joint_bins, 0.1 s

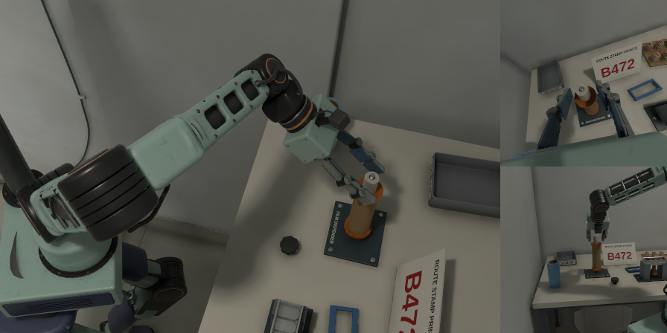R joints -121 -39 -87 121 -93 67 -80, 574 -11 202, 66 -32 -68, -44 -90 0, 56. Torso joints 296. Base. Camera 294 -575 1116, 7 56 -83, 99 -12 -1

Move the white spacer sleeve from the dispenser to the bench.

128 128 128 129 128 128 129 29 128 128 128 128
